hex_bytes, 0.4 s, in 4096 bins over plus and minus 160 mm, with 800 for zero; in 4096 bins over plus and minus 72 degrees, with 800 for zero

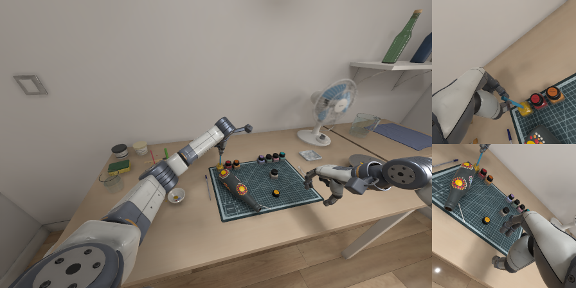R 329 392 297, 0 100 2, -30 -2 96, 50, tips 15 14 124, 24 79 125, 6 79 125, -10 40 66, -21 39 60. L 20 422 561, 0 100 5, 23 5 -97, 0, tips 16 -37 124, 16 -55 125, 6 -45 63, -10 -43 56, -22 -42 51. Camera 542, 0 56 83, 100 0 0

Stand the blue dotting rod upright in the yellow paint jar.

8008008008008008007B58008008008008008008008008008008008008008008007F980681E8187FD801FFF800800800800800800800800800800800800800800800
